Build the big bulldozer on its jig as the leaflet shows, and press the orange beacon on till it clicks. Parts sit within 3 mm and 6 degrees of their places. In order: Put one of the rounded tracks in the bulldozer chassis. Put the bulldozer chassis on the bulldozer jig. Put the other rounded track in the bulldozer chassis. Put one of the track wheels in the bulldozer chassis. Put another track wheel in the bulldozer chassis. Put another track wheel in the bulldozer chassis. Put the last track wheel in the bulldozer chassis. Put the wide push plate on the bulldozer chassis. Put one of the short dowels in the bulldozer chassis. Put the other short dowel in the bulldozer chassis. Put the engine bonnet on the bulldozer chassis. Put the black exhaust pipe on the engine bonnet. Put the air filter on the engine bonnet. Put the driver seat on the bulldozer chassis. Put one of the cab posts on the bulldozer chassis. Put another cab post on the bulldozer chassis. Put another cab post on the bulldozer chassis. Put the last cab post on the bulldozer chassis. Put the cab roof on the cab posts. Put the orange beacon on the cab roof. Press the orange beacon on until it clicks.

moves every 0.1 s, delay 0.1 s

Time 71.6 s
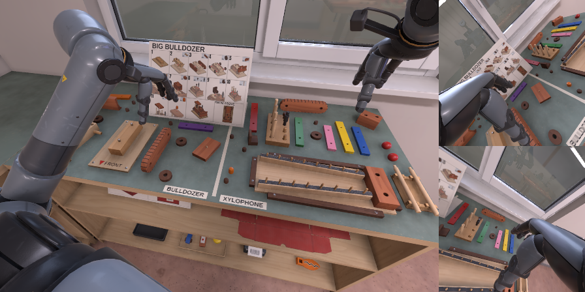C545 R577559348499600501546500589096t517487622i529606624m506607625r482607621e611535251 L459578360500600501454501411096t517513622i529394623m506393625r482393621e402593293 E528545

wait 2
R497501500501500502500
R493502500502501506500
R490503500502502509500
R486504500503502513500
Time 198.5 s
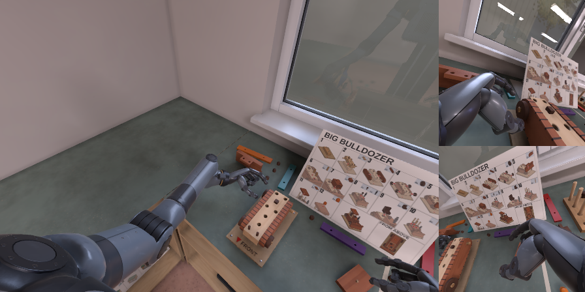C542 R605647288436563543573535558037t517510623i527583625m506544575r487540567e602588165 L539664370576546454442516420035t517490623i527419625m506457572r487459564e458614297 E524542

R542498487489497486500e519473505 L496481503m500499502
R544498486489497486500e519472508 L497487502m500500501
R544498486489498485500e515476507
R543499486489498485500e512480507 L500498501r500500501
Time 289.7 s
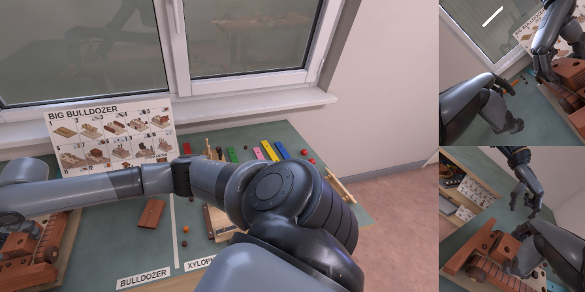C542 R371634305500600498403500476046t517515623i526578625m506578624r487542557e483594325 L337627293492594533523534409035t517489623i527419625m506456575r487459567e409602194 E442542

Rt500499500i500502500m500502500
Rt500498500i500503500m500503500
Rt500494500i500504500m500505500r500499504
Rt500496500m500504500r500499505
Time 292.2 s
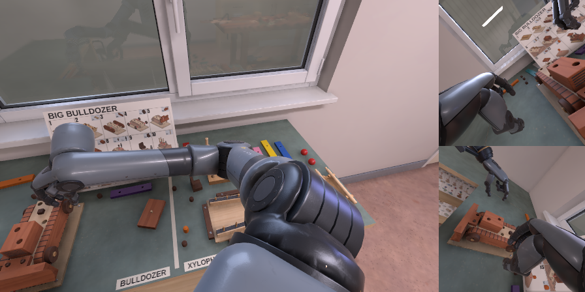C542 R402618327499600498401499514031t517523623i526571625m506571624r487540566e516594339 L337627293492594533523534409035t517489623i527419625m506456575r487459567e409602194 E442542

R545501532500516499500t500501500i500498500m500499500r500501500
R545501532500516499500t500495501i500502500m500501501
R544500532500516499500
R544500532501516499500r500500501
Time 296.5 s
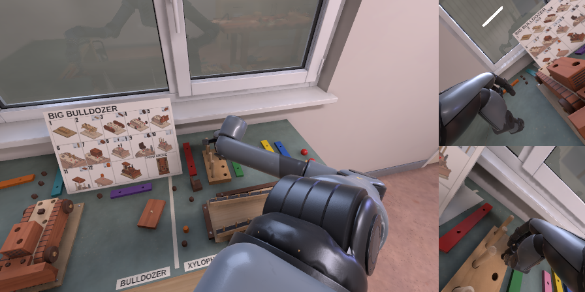C542 R500645398500600500479500598018t517531623i525566624m506564625r487540566e574595313 L337627293492594533523534409035t517489623i527419625m506456575r487459567e409602194 E442542

Ri500496500m500495500
Ri500496500m500495500
Ri500496500m500495500
Ri500496500m500495500
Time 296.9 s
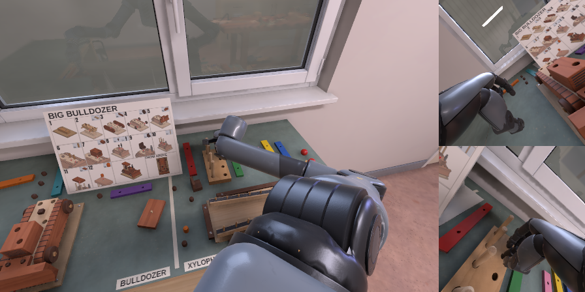C542 R500645398500600500479500598015t517528624i525560624m506558625r487540566e574595313 L337627293492594533523534409035t517489623i527419625m506456575r487459567e409602194 E442542

Ri500496500m500495500
Ri500495500m500500499
Ri500495500m500501500
Rt500506499i500499499m500497499
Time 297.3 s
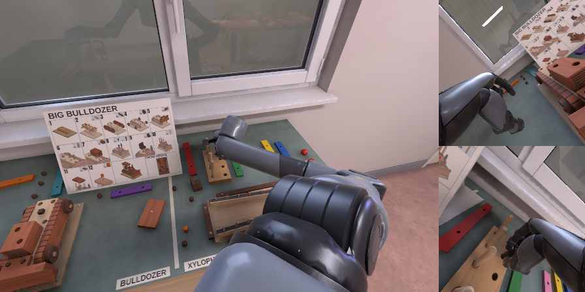C542 R500645398500600500479500598013t517526624i524556625m506555625r487540566e574595313 L337627293492594533523534409035t517489623i527419625m506456575r487459567e409602194 E442542

Rt501513497i500497498m500493498r500500498
Rt501514497i500496498r500500497
Rt502515496i500494498m500493497
Ri499493497r500500497
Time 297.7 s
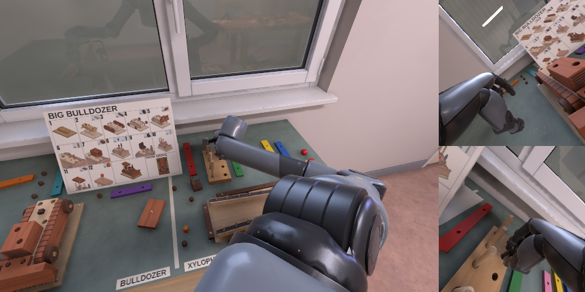C542 R500645398500600500479500598010t517529624i524556625m506554625r487540564e574595313 L337627293492594533523534409035t517489623i527419625m506456575r487459567e409602194 E442542

Rm500492496r500500497
Rt501514496
R500500499r500500497
hold
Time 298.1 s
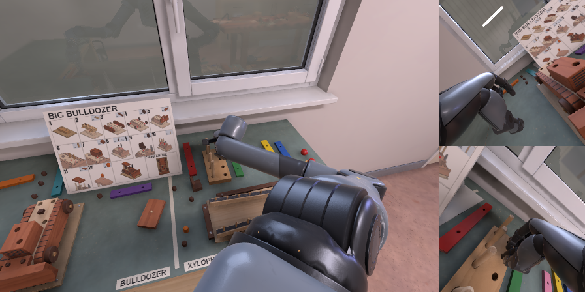C542 R500645398500600500479500598010t517529623i524556624m506554625r487540561e574595313 L337627293492594533523534409035t517489623i527419625m506456575r487459567e409602194 E442542

hold
R500494500r500501498
R500487500
R500481500
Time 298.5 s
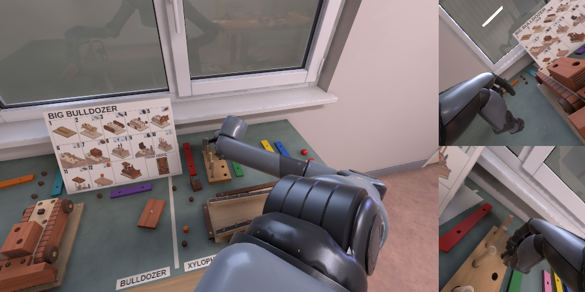C542 R500643398500600500479500598009t517529623i524556624m506554625r487541559e574594313 L337627293492594533523534409035t517489623i527419625m506456575r487459567e409602194 E442542

R499477499r500501499
R497470498500499500500e504488506
R495464496500497500500
R491458493500495499500
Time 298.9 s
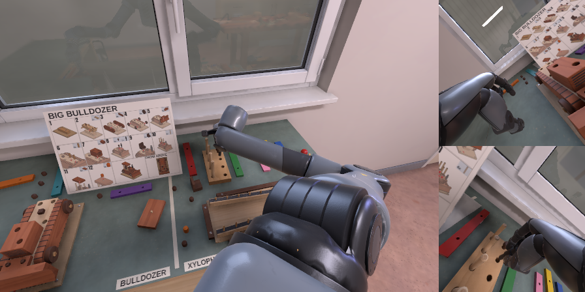C542 R499631397499600500478500597009t517529623i524556624m506554625r487542557e576590316 L337627293492594533523534409035t517489623i527419625m506456575r487459567e409602194 E442542

R486457489500492499500
R479461485500489500500t500514496m500491496r500501499
R475469481500487500500t500515495i499492497m500491495
R470478477500484500500
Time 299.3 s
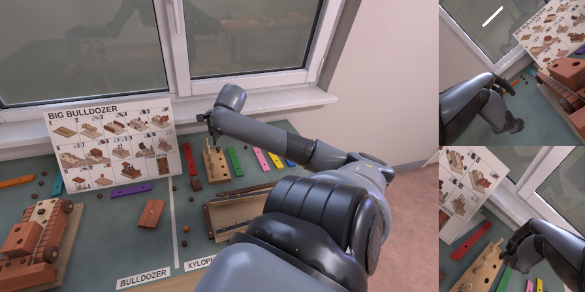C542 R492614392500600501464499593009t517529623i524556624m506554625r486543557e575585320 L337627293492594533523534409035t517489623i527419625m506456575r487459567e409602194 E442542

R467486475499482500500e495491511
R466493474499481500500e495492510
R466498474500481501500t501517495i499491497m500490495e493495510
R466499474500482501500t501519495
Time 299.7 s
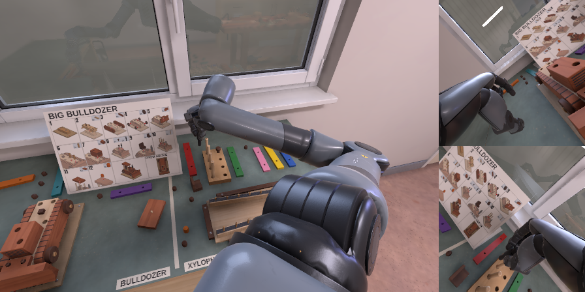C542 R478609381500600500440500580009t517529623i524556624m506554625r486543556e572582325 L337627293492594533523534409035t517489623i527419625m506456575r487459567e409602194 E442542

R467500473500482500500
R466500473500481501500
R466500474499481501500i499490496m500489494
R466500474499482501500
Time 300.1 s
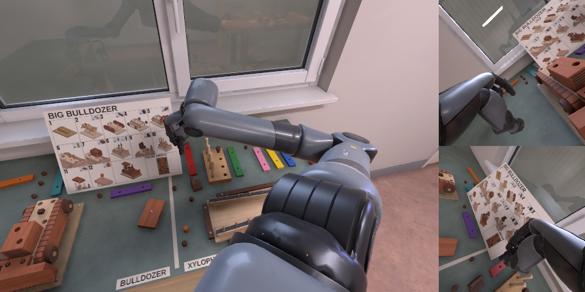C542 R463609369500600500420499560009t517530623i524556624m506554625r486543556e567580331 L337627293491594533523534409035t517489623i527419625m506456575r487459567e409602194 E442542

R466500474500482501500
R466500474500481501500
R466500474500481501500
R466500474499482501500
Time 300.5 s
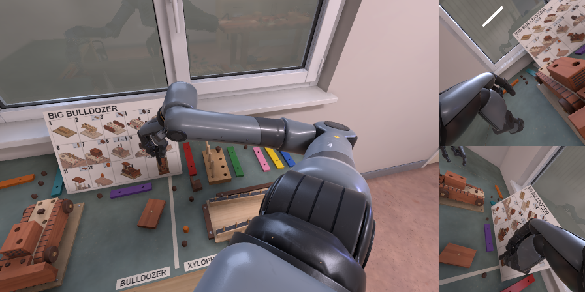C542 R448609357499600500406499535009t517530623i524556624m506554625r486543556e558577337 L337627293491594533523534409035t517489623i527419625m506456575r487459567e409602194 E442542

R466500474499482501500
R466500474500481501500
R466500474500481501500
R465499474499482501500
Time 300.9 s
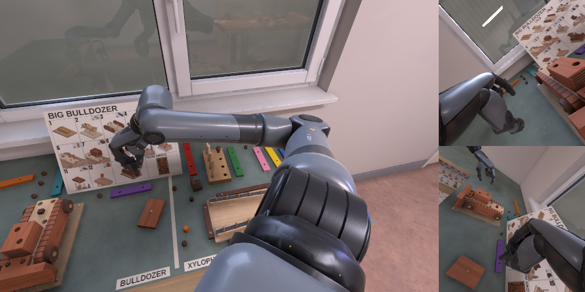C542 R433609346499600500400499508009t517530623i524556624m506554625r486543556e544578343 L337627293491594533523534409035t517489623i527419625m506456575r487459567e409602194 E442542

R465499474499482501500
R466500474500481501500
R466500474500481501500
R466500474500482501500
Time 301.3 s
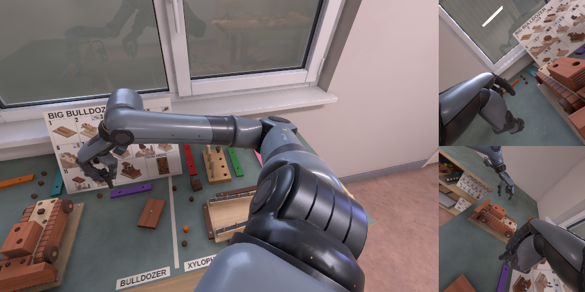C542 R418609334499600499402499479009t517530623i524556624m506554625r486543556e526582345 L337627293491594533523534409035t517489623i527419625m506456575r487459567e409602194 E442542

R466500474500482500500
R466499474500482500500
R466499474500482501500
R466500474499482501500
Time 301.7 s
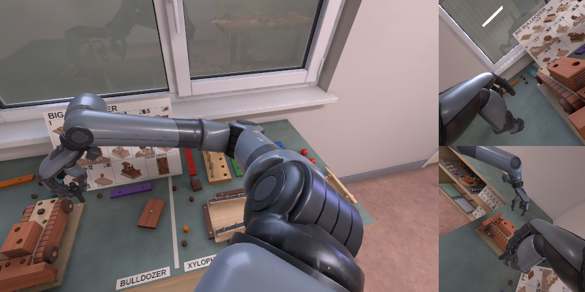C542 R402609322499600499412499452009t517530623i524556624m506554625r486543556e507583343 L337627293491594533523534409035t517489623i527419625m506456575r487459567e409602194 E442542

R466500474499482501500
R466499474500481501500
R467499474500482501500
R469500476500483501500
